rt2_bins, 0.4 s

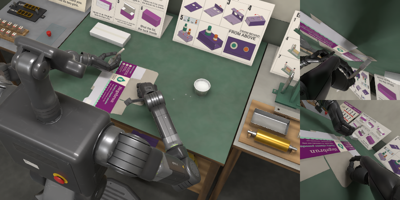R 466 -45 794, 13 17 -98, 81 54 20, 0, tips 32 78 95, 29 110 121, 5 40 64, -10 38 59, -22 37 54. L 580 148 877, 94 -34 0, 26 72 65, 8, tips 16 -34 124, 21 -58 125, 5 -57 125, -13 -52 121, -28 -54 110. Base. Camera -319 -427 1976, 54 24 -81, 42 -91 1

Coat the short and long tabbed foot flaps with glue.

0 128 128 128 128 128 128 255 128 128 128 128 128 128 128 128 128 128 128 128 128 128 128 128 124 127 128 128 128 255 128 128 128 128 128 128 128 128 128 128 128 128 128 128 128 128 128 128
